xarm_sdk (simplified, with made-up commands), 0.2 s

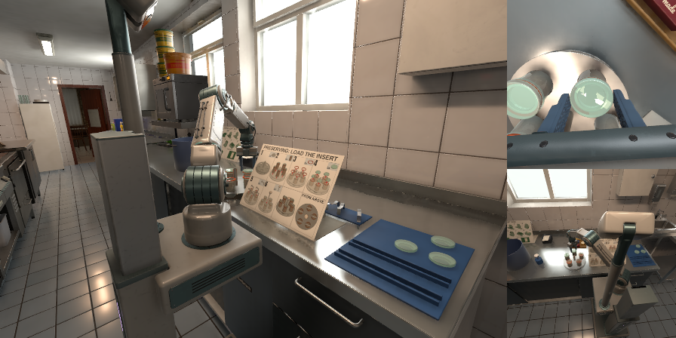R 513 399 108, -1 0 -100, 66 -75 0, 57. Base. Camera -233 -610 429, 59 76 -25, 79 -62 -3
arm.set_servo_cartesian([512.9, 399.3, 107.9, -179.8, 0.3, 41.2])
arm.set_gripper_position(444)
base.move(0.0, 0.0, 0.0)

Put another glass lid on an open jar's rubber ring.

arm.set_servo_cartesian([512.9, 399.5, 106.7, -180.0, 0.3, 41.2])
arm.set_gripper_position(572)
base.move(0.0, 0.1, 0.0)
